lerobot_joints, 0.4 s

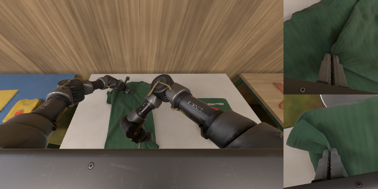R joints 70 -21 -130 105 -76 -16 40, 238 -34 37, 0 -27 -96, 0 96 -27, 3. L joints 64 17 -99 57 -29 -7 -102, 668 100 30, 38 -38 -84, -71 -70 0, 3. Torso joints 865. Base. Head 0 55. Camera 122 1 750, 57 0 -82, 0 -100 0
{"right_j1.pos": 70.3, "right_j2.pos": -20.8, "right_j3.pos": -129.6, "right_j4.pos": 104.6, "right_j5.pos": -75.9, "right_j6.pos": -16.1, "right_j7.pos": 40.2, "right_grip.pos": 3, "left_j1.pos": 63.6, "left_j2.pos": 16.8, "left_j3.pos": -98.8, "left_j4.pos": 56.9, "left_j5.pos": -29.5, "left_j6.pos": -7.0, "left_j7.pos": -101.9, "left_grip.pos": 3, "t1.pos": 865.2, "forward.pos": 0.0, "left.pos": 0.0, "turn_left.pos": 0.0, "pan.pos": 0.0, "tilt.pos": 55.1}

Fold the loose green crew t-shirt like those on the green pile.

{"right_j1.pos": 69.8, "right_j2.pos": -21.3, "right_j3.pos": -130.0, "right_j4.pos": 103.7, "right_j5.pos": -76.1, "right_j6.pos": -16.1, "right_j7.pos": 40.1, "right_grip.pos": 0, "left_j1.pos": 63.4, "left_j2.pos": 16.8, "left_j3.pos": -98.9, "left_j4.pos": 56.8, "left_j5.pos": -29.3, "left_j6.pos": -7.0, "left_j7.pos": -102.0, "left_grip.pos": 5, "t1.pos": 865.2, "forward.pos": -0.1, "left.pos": 0.0, "turn_left.pos": 0.0, "pan.pos": 0.0, "tilt.pos": 55.1}
